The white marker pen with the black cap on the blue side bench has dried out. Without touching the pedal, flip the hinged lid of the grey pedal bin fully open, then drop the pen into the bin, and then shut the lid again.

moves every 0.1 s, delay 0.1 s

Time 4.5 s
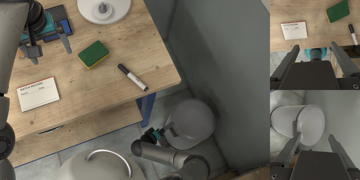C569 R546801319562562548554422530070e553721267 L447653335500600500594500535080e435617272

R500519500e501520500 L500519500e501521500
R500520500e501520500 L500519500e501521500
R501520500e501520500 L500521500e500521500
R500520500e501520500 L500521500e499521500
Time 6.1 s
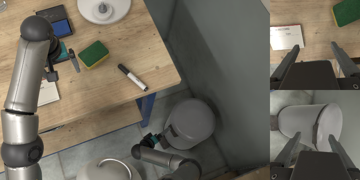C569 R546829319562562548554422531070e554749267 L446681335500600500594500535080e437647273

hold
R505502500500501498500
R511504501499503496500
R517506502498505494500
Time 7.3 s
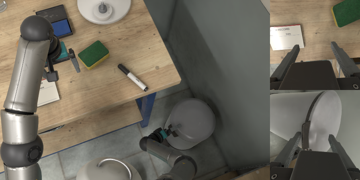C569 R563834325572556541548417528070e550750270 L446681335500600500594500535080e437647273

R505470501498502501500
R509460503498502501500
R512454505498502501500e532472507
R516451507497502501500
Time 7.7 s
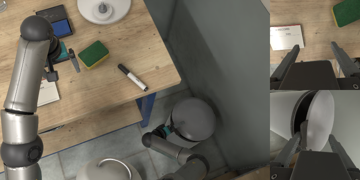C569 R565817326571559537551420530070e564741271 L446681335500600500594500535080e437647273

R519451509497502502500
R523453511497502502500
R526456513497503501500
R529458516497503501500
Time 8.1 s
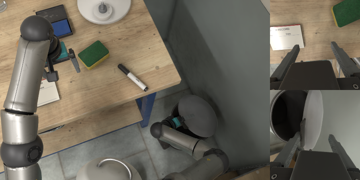C569 R574797331570564532555423532070e576725274 L446681335500600500594500535080e437647273

R531461518497502501500
R534464519496502502500
R536468520496502502500
R538472522497502501500
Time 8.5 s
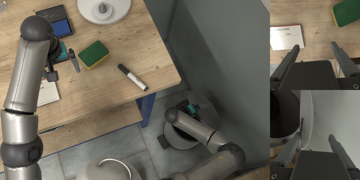C569 R586783338569567527559426534070e581713276 L446681335500600500594500535080e437647273

R540476523497502501500
R541480523497502502500
R542483524497501502500
R539488524497501501500
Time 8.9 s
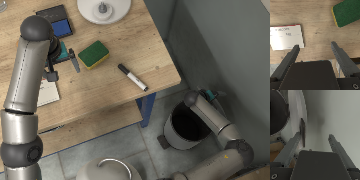C569 R603772347567571521562430535070e584703277 L446681335500600500594500535080e437647273

R534492522497501501500
R529495518498501501500
R525497515
R519499512499500500500
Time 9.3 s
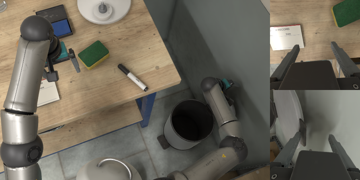C569 R617769356566573517565433537070e581707280 L446681335500600500594500535080e437647273

R515500510
R512500508499500500500
R509500506
R509501506
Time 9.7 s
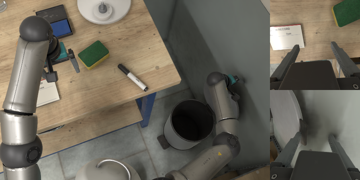C569 R622769359565575515566435537067e577711285 L446681334500600500594500535080e437647273

R509501506
hold
R509501505
hold
R508500505
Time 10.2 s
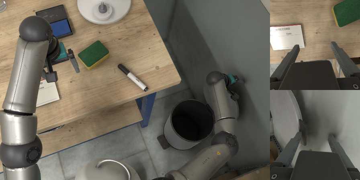C569 R622769359566574514566434536067e576711285 L446681334500600500594500535080e437647273

R500495502500499501500
R491489499500499502500
R482479498501499503500
R476475498501498504500
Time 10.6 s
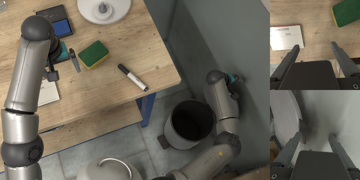C569 R620766359565575515567435536070e578710284 L446681335500600500594500535080e437647273

R472469502501498506500
R469463504502497508500
R467459506503496510500
R467458507504496511500
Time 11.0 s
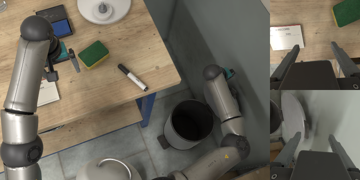C569 R605749360554581520573442537070e582700282 L446681335500600500594500535080e437647273

R467457508505496512500
R467457507506495512500
R467458506506494513500
R466457506507493514500
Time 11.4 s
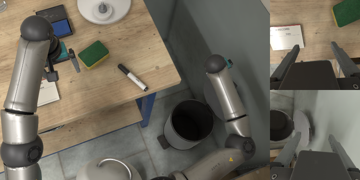C569 R590731363537588531579453538070e583695281 L446681335500600500594500535080e437647273

R465457504508493514500
R465457502508493514500
R463458499508493514500
R462460497508492514500
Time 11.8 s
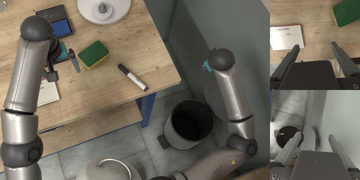C569 R576714365516589544583464542070e583693281 L446681335500600500594500535080e437647273

R461461493508492515500
R459463490507491514500
R457468487505491513500
R454474484504491512500
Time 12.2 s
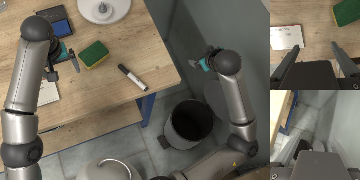C569 R559697361492584554584476549070e583692282 L446681335500600500594500535080e437647273

R453480480502492511500e500497501
R452485477501492510500e501494500
R451491474499491508500e497500505
R451496473498492506500e493504511
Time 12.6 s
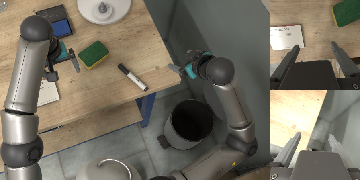C569 R535689350471579553579488560070e581692284 L446681335500600500594500535080e437647273

R452499472497492505500e493501511
R453500471496492505500e492500512
R459501473496494504500e490497513
R465501477496495502500e490498514
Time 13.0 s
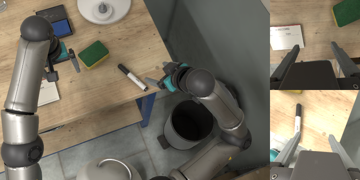C569 R518689340462579547574496568070e579692288 L446681335500600500594500535080e437647273

R475500483497496501500
R483500489498497501500
R491500494499498501500e499498502
hold
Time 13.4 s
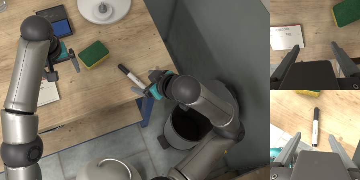C569 R508689333458581542570499571070e574692293 L446681335500600500594500535080e437647273

hold
L500500500
hold
hold
R498504504500500500476
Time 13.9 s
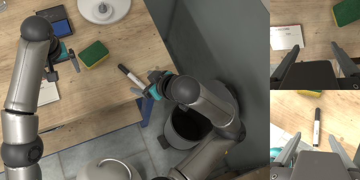C569 R507689333458580542570500572070e575691293 L446681335500600500594500535080e437647273

R495509507499499500500
R492514511
R490516513
R490516512
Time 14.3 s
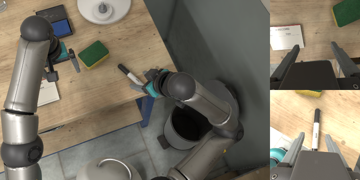C569 R505693337457581540569500572048e574692294 L446681335500600500594500535080e437647273

R492514510
R494512507
R495509505
R497505502
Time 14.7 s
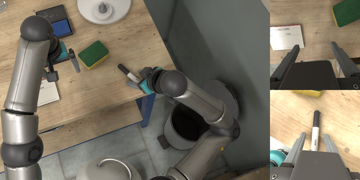C569 R502699341458581541569500572046e572695295 L446681335500600500594500535080e437647273

hold
hold
hold
R500501501500499500460
R499501501500499500460
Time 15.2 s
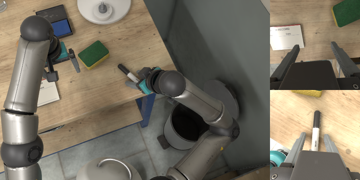C569 R501700341458581541569500572046e572696295 L446681335500600500594500535080e437647273

R499501501500500500460
R500500500500500500463
R500500500
hold
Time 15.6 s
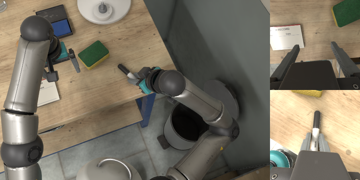C569 R501700341457581540569500573016e572696295 L446681335500600500594500535080e437647273

hold
R500499500
R503494500500501500500
R507487501501502500500
R515482504501504501500
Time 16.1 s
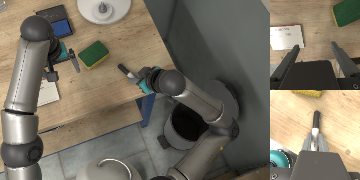C569 R501699341457581540569500572016e572696295 L446681335500600500594500535080e437647273

R524479508501505501500
R536481513501507500500
R545484518501509500500
R549490520500509499500
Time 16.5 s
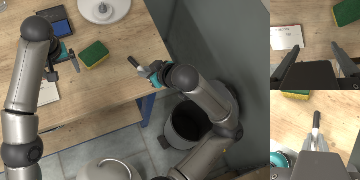C569 R514690346460580546575500566016e576691291 L446681335500600500594500535080e437647273

R550496521499509498500
R550503521498510498500
R549509520497511497500
R547518519496511496500
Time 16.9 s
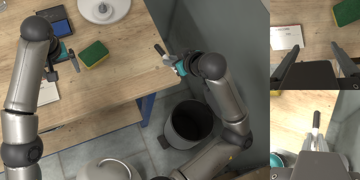C569 R533689353467581548583500556016e579690287 L446681335500600500594500535080e437647273

R543527517494510495500
R538535515493509495500
R531541512492508495500
R525547508491507494500
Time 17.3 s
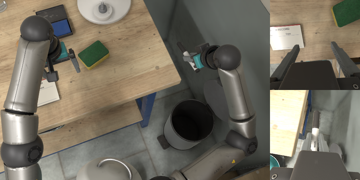C569 R554702361481588544591499542016e582690283 L446681335500600500594500535080e437647273

R520549506492506494500
R515551502492505495500
R513552499492505496500
R510553497492504496500
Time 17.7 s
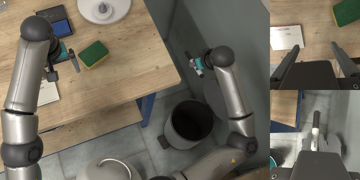C569 R562724363491594534594496534016e583692282 L446681335500600500594500535080e437647273

R509553495492504496500
R508552493493504497500
R507552492494503497500
R506552490494503497500
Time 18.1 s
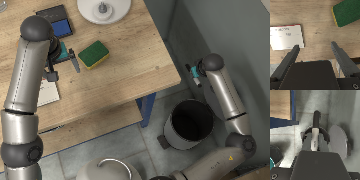C569 R566747361499597523596494529016e582696282 L446681335500600500594500535080e437647273

R506552488494504497500
R507551487494504497500
R507550486494503497500
R506550485495503497500
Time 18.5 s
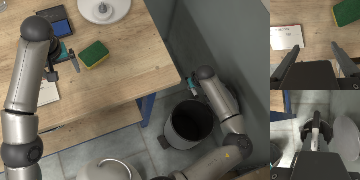C569 R569769356504599514597492524016e581702283 L446681335500600500594500535080e437647273

R506551484496503496500e495514503
R506550483496503497500
R506548483496503497500
R505549482496502497500
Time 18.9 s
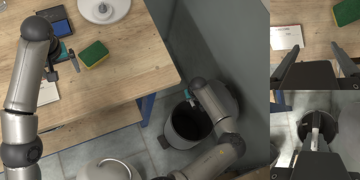C569 R572789350509599508597489521016e579707283 L446681335500600500594500535080e436647273

R505547482497502497500
R505542483497503497500
R504535485498502498500
R502525489498501498500
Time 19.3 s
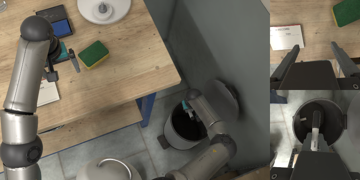C569 R575809342514599501597486518016e575716283 L446681335500600500594500535080e436647273

R502517493
R501509497
hold
hold
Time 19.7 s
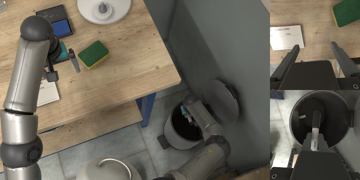C569 R576817338516599500597485517016e573721283 L446681335500600500594500535080e436647273

R499499500500501500540
R500499500500501500540
R500500500500500500540
R500500500500500500540
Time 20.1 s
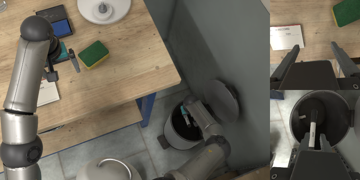C569 R576817338516599499597485516035e573721283 L446681335500600500594500535080e436647273

R500500500500500500536
hold
hold
hold
